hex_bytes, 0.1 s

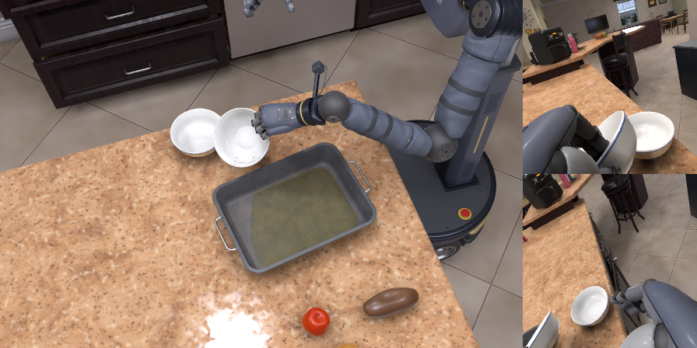R -56 1246 1261, -4 54 -84, -95 23 19, 96, tips 15 -12 123, 21 106 124, 4 106 125, -13 107 122, -28 104 102. L -75 1373 1005, -35 87 35, 93 30 18, 0, tips 13 -41 123, 16 -57 125, 3 -52 125, -12 -48 120, -28 -51 109. Camera 1551, -5 85 52, 100 6 0

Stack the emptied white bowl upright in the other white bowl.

8008008008008008000008008008008008008008008008008008008008008008008977518AA7DD74B861FFF800800800800800800800800800800800800800800800
